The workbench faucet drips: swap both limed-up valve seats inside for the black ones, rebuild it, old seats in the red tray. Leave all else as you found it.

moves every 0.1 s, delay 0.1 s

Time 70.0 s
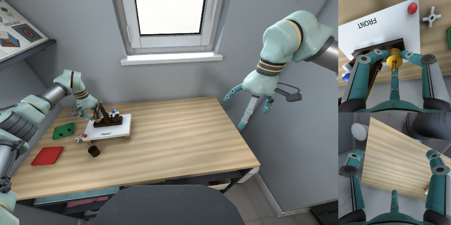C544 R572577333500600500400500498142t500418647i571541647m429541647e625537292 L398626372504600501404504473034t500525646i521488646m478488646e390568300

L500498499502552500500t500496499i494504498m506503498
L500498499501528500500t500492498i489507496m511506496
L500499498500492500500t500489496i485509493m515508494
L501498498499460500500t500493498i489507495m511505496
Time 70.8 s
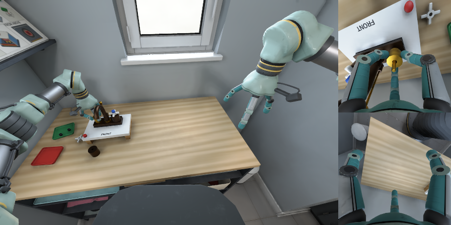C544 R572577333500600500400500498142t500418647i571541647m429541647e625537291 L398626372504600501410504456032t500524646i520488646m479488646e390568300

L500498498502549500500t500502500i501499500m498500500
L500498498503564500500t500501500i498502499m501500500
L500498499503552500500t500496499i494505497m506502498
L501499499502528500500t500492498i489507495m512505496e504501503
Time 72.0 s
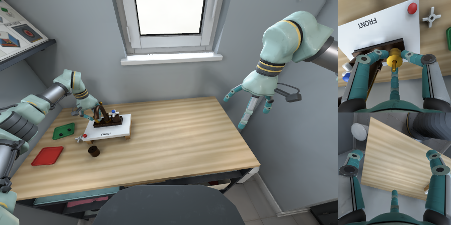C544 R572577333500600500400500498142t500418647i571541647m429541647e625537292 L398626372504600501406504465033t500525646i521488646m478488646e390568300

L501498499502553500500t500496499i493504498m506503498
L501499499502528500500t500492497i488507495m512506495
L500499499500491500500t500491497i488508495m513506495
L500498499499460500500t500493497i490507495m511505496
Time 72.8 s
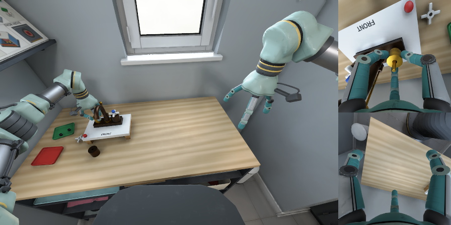C544 R572577333500600500400500498142t500418647i571541647m429541647e625537291 L398626372504600501410504456032t500524646i520488646m480488646e390568300

L500498498502549500500t500502500i501499500m498499500
L500499498503564500500t500500501i499502499m501500500
L500498499502552500500t500496499i494505497m506503498
Lt500492497i489507495m511506496
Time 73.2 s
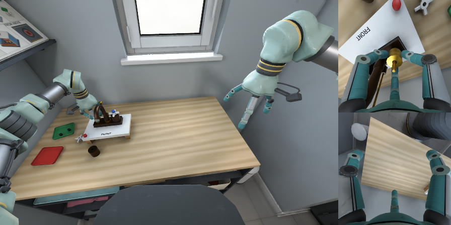C544 R572576333500600500400500498142t500418647i571541647m429541647e625537292 L398626372505600501400505506033t500525646i520488646m478488646e390567300

Lt500491497i487508495m513506495
Lt500493497i489508495m511505495
Lm511504496
hold
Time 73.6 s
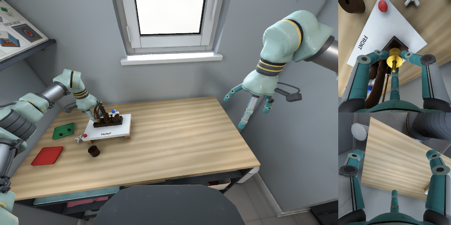C544 R572576333500600500400500498142t500418647i571541647m429541647e625537292 L398626372505600500402504518031t500524646i519488646m479489646e390566301

Lt500494498i490507496m510504496
hold
L501498498500497500500
L501498498500478500500
L500499498499456500500t500495498i491507496m510503497
L500499498498437500500i491506496m509503497
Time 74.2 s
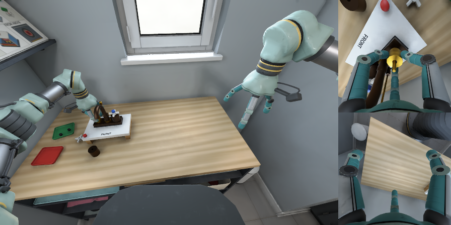C544 R572576333500600500400500498142t500418647i571541647m429541647e625537292 L398626372505600501400504502031t500524646i520489646m480489646e390567300

L500499498497434500500t500496499i493504497m506503498
L500499498498469500500t500499499i497501499m502501499
L500499498500512500500t500501500i500499500m499500500
L500499498502549500500t500502500i502499500m498499500
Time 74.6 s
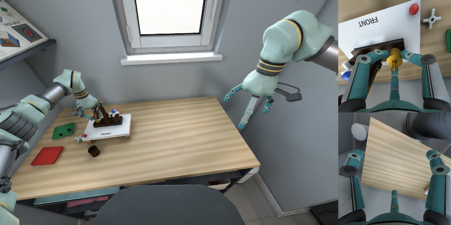C544 R572576333500600500400500498142t500418647i571541647m429541647e625537292 L398626372504600501409504459033t500525646i521488646m479488646e390568300

L500499498503564500500t500500501i499501499m501500500
L500498499503552500500t500496499i493504498m507503498
L501498499502528500500t500491497i488507495m512506495
L500498498500492500500t500491496i487508494m513507494
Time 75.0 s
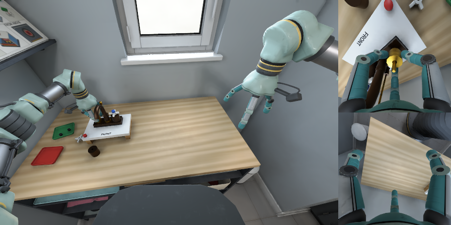C544 R572576333500600500400500498142t500418647i571541647m429541647e625537292 L398626372505600501401505513032t500524646i519487646m479489646e390566300

L500498499498460500500t500493497i490508495m511505495
L500498499497438500500t500494498i491507496m510504497
L500498498497435500500t500496498i493505497m507504497
L500498498499469500500t500498499i497501499m502502499
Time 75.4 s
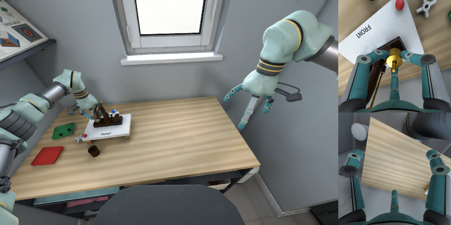C544 R572576333500600500400500498142t500418647i571541647m429541647e625537291 L398626372504600501406504467031t500524646i520488646m480488646e390567300

L500498498501512500500t500501500i500499500m499500500
L500498498502549500500t500502500i501499500m498499500
L500498498503564500500t500501500i499502499m501500500
L501499498502552501500t500496499i494505497m506503498
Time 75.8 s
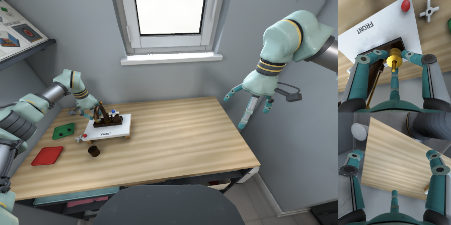C544 R572576333500600500400500498142t500418647i571541647m429541647e625537292 L398626372505600501401505490035t500526646i521487646m478488646e390566300

L501499498501528500500t500491497i489508495m512506495
L501499499500492500500t500491497i488508495m513507495
L500498499499460500500m512505496e506509504
L500498499498438500500m511505496
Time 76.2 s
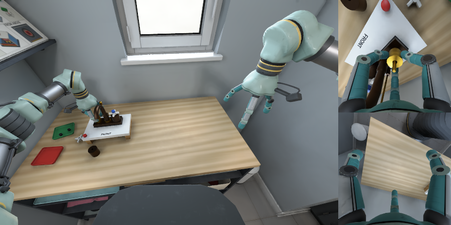C544 R572576333500600500400500498142t500418647i571541647m429541647e625537292 L398626372504600501400504501031t500524646i520488646m480489646e390566300

L500498498497435500500t500494498i491505497m508504497
L500499498499469500500t500498500i497502499m502502499
L500499498500512500500t500501500i500499500m499500500
L500499498502549500500t500502500i501499500m498499500
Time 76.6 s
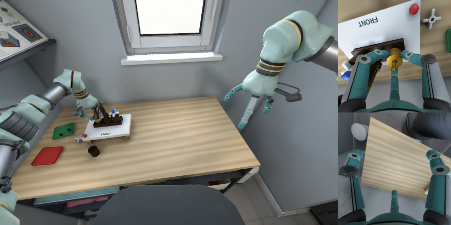C544 R572577333500600500400500498142t500418647i571541647m429541647e625537292 L398626372504600501409504459033t500525646i521488646m479488646e390568300

L500499498503564500500t500499500i499501500m502500500
L500498498503552500500t500496499i494504498m507503498
L500498498502529500500t500492497i489507495m512506495
L501498498500493500500t500489496i485510493m516509493
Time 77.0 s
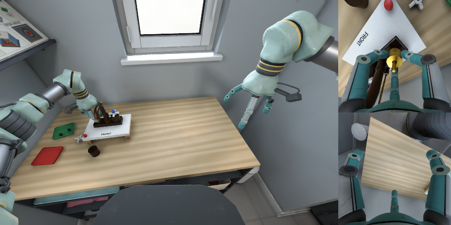C544 R572577333500600500400500498142t500418647i571541647m429541647e625537292 L398626372504600501401504513032t500524646i520488646m479488646e390566300

L500498499498463500500t500489496
L500498499497442500500
L500497498497435500500i485507493
L500495498498450500500t500493498i488505495m509507496
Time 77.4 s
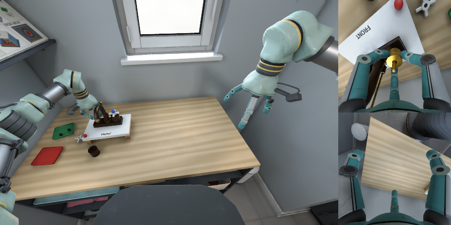C544 R572577333500600500400500498142t500418647i571541647m429541647e625537291 L398626372504600500405504469030t500524646i521489646m481488646e390567300

L500493498i487505495
L500492498t500492497i487506494m510508495
Lt500490496i485507493m512509494
Lt500489496i483508492m514510493
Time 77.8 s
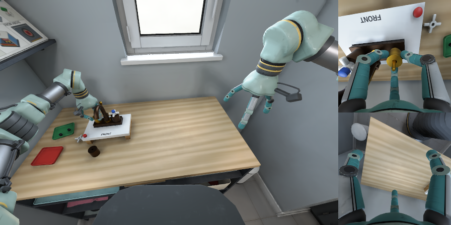C544 R572577333500600500400500498142t500418647i571541647m429541647e626537291 L398626371504600500416504446031t500524646i520489647m480488646e391568300

Lt500489495i482508491m515510492
Lt500489495
L501494498
Lt500492497i487506494m511508495
L501495498t500497499i495502498m504503498
L501496498t500501500i501500500m499500500
L501496498500501500500t500502500i502499500m498499500
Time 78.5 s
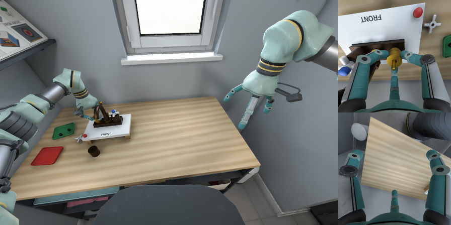C544 R572576333500600500400500498142t500418647i571541647m429541647e626537291 L398625372504600501416504446032t500524646i521488647m479488647e390568300

L501498498500505500500t500503500i503499500m497498500
L501501498501522500500
L501503498502542500500
L500503498503559500500i501499500m499499500
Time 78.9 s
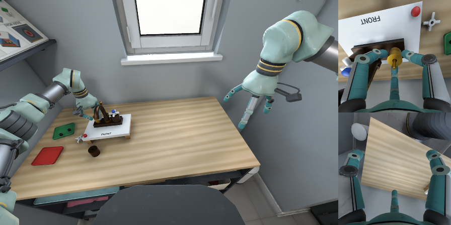C544 R572577333500600500400500498142t500418647i571541647m429541647e625537292 L398625372504600501411504455038t500527646i523487647m477486647e390567301

L500502498503564500500t500497500i497501500m503502500
L500501498502549500500t500496499i494503498m505504498
L500500498501525500500t500497500i497502500m502502500
L501499499500490500500t500497499i495503498m505503498
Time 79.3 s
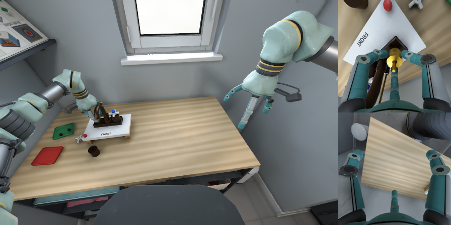C544 R572577333500600500400500498142t500418647i571541647m429541647e625537292 L398626372505600501401505512034t500525646i521487646m478488647e390566300

L501499499498460500500t500493497i491506496m511505496
L501499498497438500500t500491496i488508494m514506494
L501499498497435500500t500495498i493504497m507504497e507512503
L501498498499469500500t500499500i497500500m501502500
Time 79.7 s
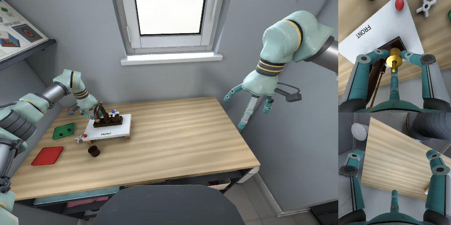C544 R572577333500600500400500498142t500418647i571541647m429541647e625537292 L398626372504600501406504467031t500524646i521489646m480488646e390567300

L500498498501512500500t500501500i501499500m498500500
L500497498502549500500t500503500i502498500m497499500
L500497498503564501500t500499500i498501499m502501499
L500497498502552501500t500495499i493504498m507504498
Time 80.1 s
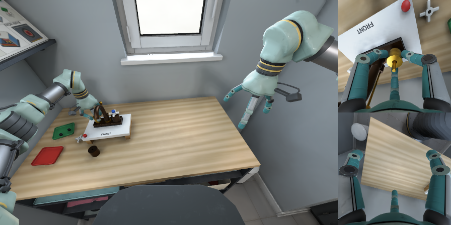C544 R572577333500600500400500498142t500418647i571541647m429541647e625537292 L398626372504600501401504490035t500526646i522488646m478487646e390567300

L501498498501528500500t500491497i488507495m512507495
L500499499500492500500t500488496i484509493m516509493
L500498499499460499500t500492497i490505496m510505496
L500498499498438500500t500493498
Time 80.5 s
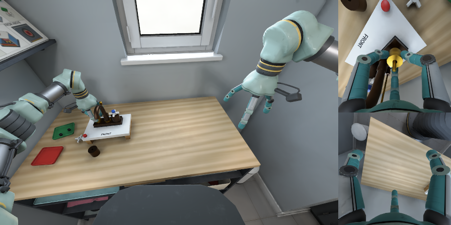C544 R572577333500600500400500498142t500418647i571541647m429541647e625537292 L398626372504600501400504508030t500524646i519489646m480489646e390566300

L501498498497435499500t500496499i493503498m507503498
L501498498498469500500t500498499i498501499m502501499
L501499498500512500500t500501500i501500500m499500500
L500499498502549501500t500502500i502499500m498499500
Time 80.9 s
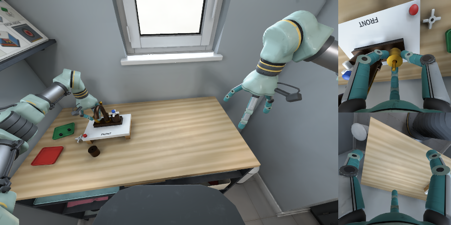C544 R572577333500600500400500498142t500418647i571541647m429541647e625537292 L398626372504600501410504456032t500524646i520488646m479488646e390568300

L500499498503565500500t500499500i500499500m500500501
L500498498503552500500t500497499i496502499m504501499
L500498499502528500500t500492497i490506496m510505496
L500498499500491500500t500488496i485509493m516509493
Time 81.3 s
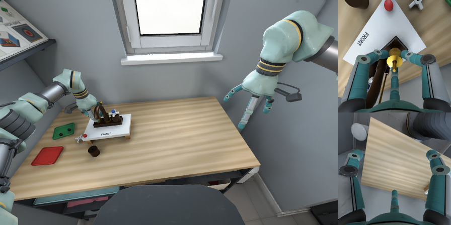C544 R572577333500600500400500498142t500418647i571541647m429541647e625537292 L398626372504600501401504511032t500524646i520488646m479488647e390566300

L501498499498460500500t500490496m514508493
L501498498497438500500t500491497i488507495m512507495
L501498498497435500500t500494498i492505497m508505497
L501499498499469500500t500498499i497502499m503502499
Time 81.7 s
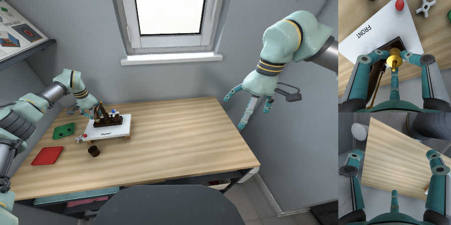C544 R572577333500600500400500498142t500418647i571541647m429541647e625537292 L398626372504600500406504466030t500523646i520489646m480489646e390567300

L501499498501512500500t500501500i501500500m499500500
L500498498502549500500t500502500i502499500m498499500
L500498498503565500500t500499500i500499500m500499500
L500498499502553500500t500499500i498501500m502500500
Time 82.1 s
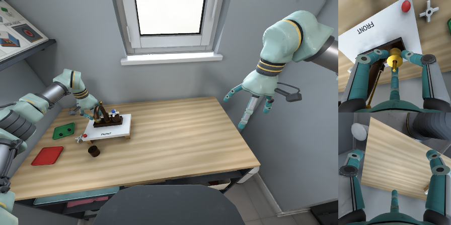C544 R572577333500600500400500498142t500418647i571541647m429541647e625537292 L398626372504600501401504490034t500525646i521488647m478488647e390566300

L500499499501529500500t500495498i492504497m508504497
L500499499500493500500t500491496i487508494m514508494e505505503
L500499498499462500500t500488495i484509492m517510492
L501498498498441500500m516509492
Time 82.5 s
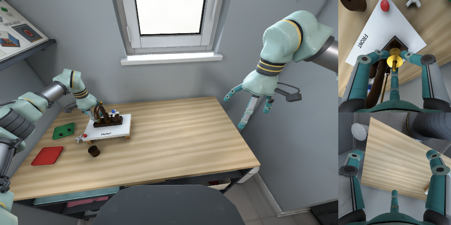C544 R572576333500600500400500498142t500418647i571541647m429541647e625537292 L398626372504600501400504503030t500523646i519489646m480489646e390566300

L501497498497435500500m515509493
L500495498498450500500
L500493498
hold
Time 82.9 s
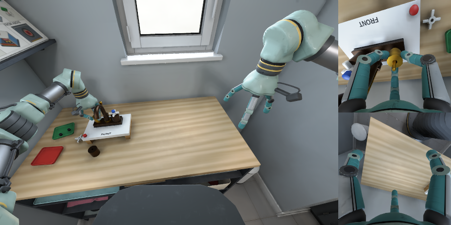C544 R572576333500600500400500498142t500418647i571541647m429541647e625537291 L398625372504600501414504449030t500523646i519489646m480489646e390568300

hold
hold
hold
hold
L501496499501515500500
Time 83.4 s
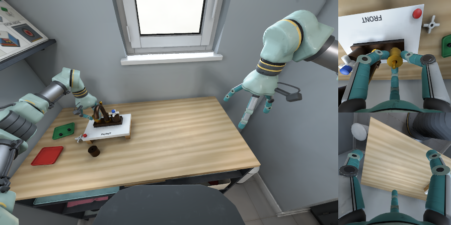C544 R572576333500600500400500498142t500418647i571541647m429541647e625537292 L398624372504600501416504446030t500523646i519489646m480489646e390567300

L501493499501530500500
L501491499502543500500
L501489498502546500500
L500484498502536500500
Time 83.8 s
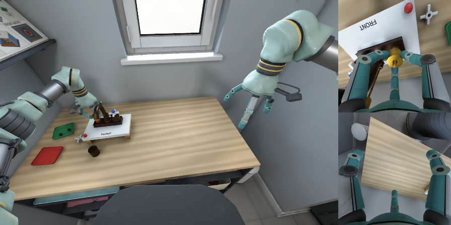C544 R572576333500600500400500498142t500418647i571541647m429541647e625537292 L398623372504600500403504477030t500523646i519489646m480489646e390565300

L500476498
L500466498
L499459498
L490463494
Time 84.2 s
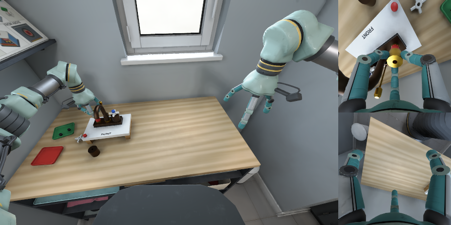C544 R572576333500600500400500498142t500418647i571541647m429541647e625537292 L398615372504600501400504496030t500523646i519489646m480489646e389560300

L480475489
L471499485
L469521484
L472538486
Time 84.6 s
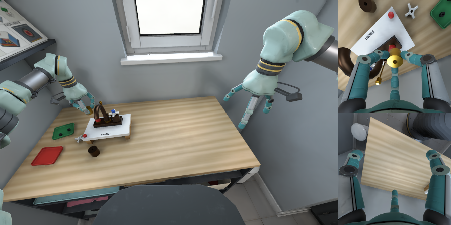C544 R572576333500600500400500498142t500418647i571541647m429541647e625537292 L392610369504600501400504496030t500523646i519489646m480489646e386556298

L479546490
L487546493
L495541496
L498533497
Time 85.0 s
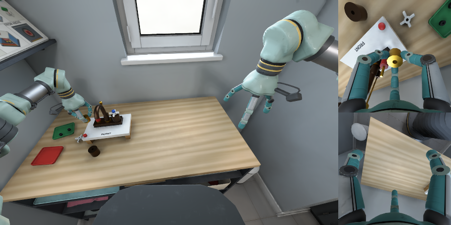C544 R572576333500600500400500498142t500418647i571541647m429541647e626537292 L386625366505600501400505496030t500523646i519489646m480489646e384565295

L501525498
L501515498
hold
hold
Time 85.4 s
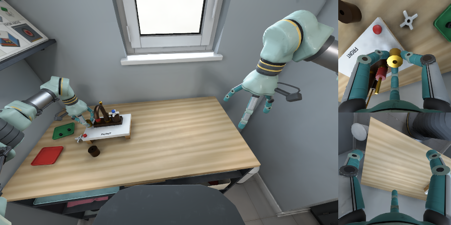C544 R572576333500600500400500498142t500418647i571541647m429541647e625537292 L386632366505600501400505496030t500523646i519489646m480489646e384568295

hold
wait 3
L501501498
L501504499t500491497i489507495m511507495
L501505499500501500500t500497499i496502498m504503498
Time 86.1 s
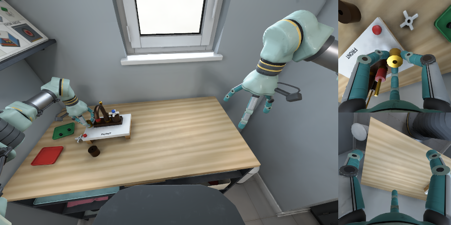C544 R572576333500600500400500498142t500418647i571541647m429541647e625537292 L386633366504600501400505496030t500524646i519489646m480489646e384569295

L501503499t500501500i501500500m499500500
L501500498500502500500t500502500i502499500m498499500
L501498498t500503500i503498500m498498500
L501491498t500503500m497498500
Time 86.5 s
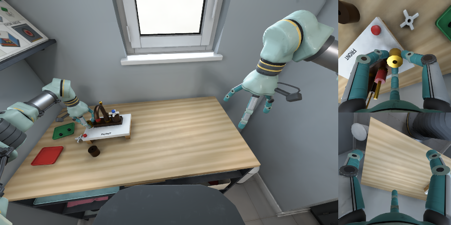C544 R572576333500600500400500498142t500418647i571541647m429541647e625537292 L386634366505600501400505498035t500526646i521488646m478488646e385569295

L500481498
L500469499i503498500m498498500
L502461499t500497500i499500500m502501500
L509457502t500498500i496502499m504502499
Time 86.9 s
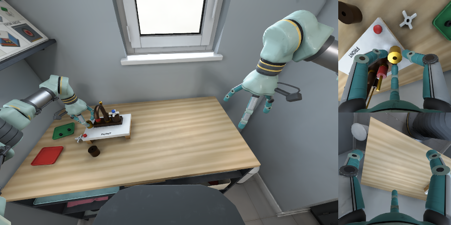C544 R572576333500600500400500498142t500418647i571541647m429541647e626537292 L386628366505600501400505498040t500528646i524486646m475486646e384567295

L517458505500500501500i498501500m502501500
L526471510500499501500t500498500i497502499m503502499
L533487513t500493498i492505497m509505497
L531502512t500499500i498501500m502501500
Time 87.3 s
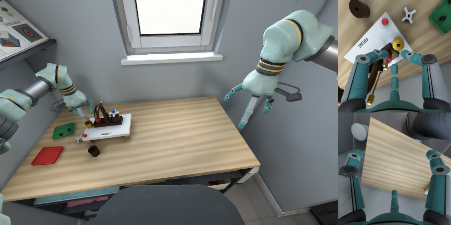C544 R572576333500600500400500498142t500418647i571541647m429541647e625537292 L392617369504600501400504497029t500524646i519489645m481489645e386561298

L525509509500499500500t500495499i494504498m507503498
L515509505t500503501i505497502m495497502
Lt500503501i505497502
hold
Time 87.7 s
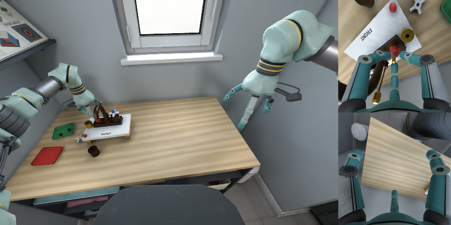C544 R572576333500600500400500498142t500418647i571541647m429541647e625537291 L398620372504600501400504497029t500524646i519489646m481489646e389562300

hold
L500499498
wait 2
L500506498
L500512497
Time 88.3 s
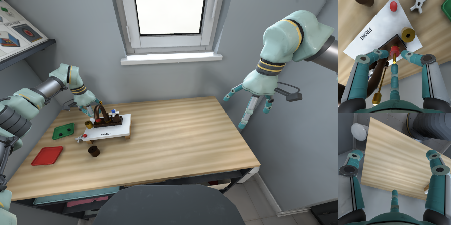C544 R572576333500600500400500498142t500418647i571541647m429541647e625537292 L398620372504600501400504497034t500525646i522488646m478488646e389562300

L500517497
L500518497t500497500i497502500m503502500
L500513498t500496500i496502500m504502500
L501507498500501500500t500496500i496502500m504502500
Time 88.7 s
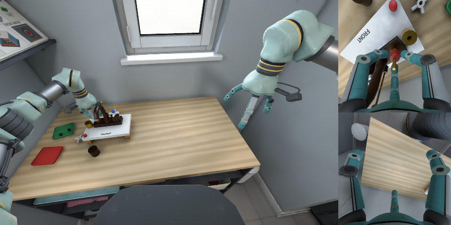C544 R572576333500600500400500498142t500418647i571541647m429541647e625537292 L398626371504600501400504497029t500523646i520489647m480489646e389566300

Lt500496500i496502500m504502500
L501499499500502501500t500496500i496502500m504502500
Lt500498500i497502499m503502499
L500497499500502500500t500495498i492505496m508505496
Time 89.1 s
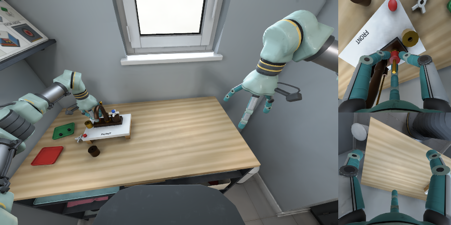C544 R572576333500600500400500498142t500418647i571541647m429541647e625537292 L398627371503600501400503498022t500519647i516490647m483490647e390566300

L500490498t500491496i487507493m513507493
L500483496t500490495i487508493m513507493e501496502
L498482483t500490495i487507493m513507493
L495489468
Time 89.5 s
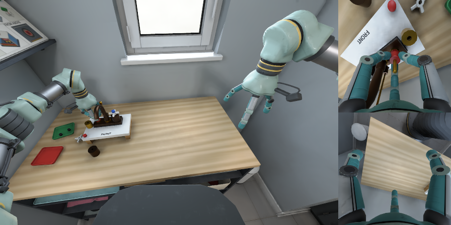C544 R572576333500600500400500498142t500418647i571541647m429541647e625537291 L398624371504600500400504499019t500518646i515492646m485491646e390565300

L492506454
L491521450
L493530460
L496530476
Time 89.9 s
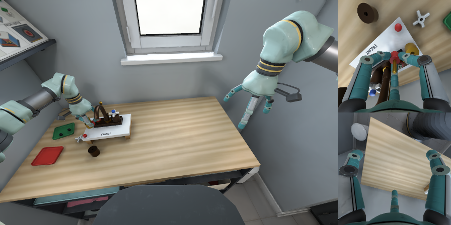C544 R572577333500600500400500498142t500418647i571541647m429541647e626537292 L395628358503600501400503499019t500518646i515491646m485491646e378569288

L499522489
hold
hold
hold
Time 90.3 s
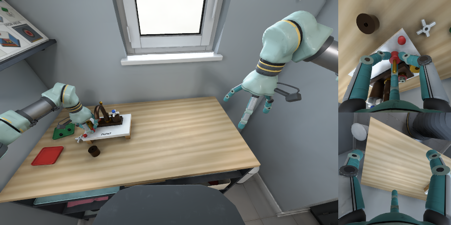C544 R572577333500600500400500498142t500418647i571541647m429541647e625537292 L395633355504600500400504499019t500518646i515491646m485491646e377572286

hold
hold
hold
hold
hold
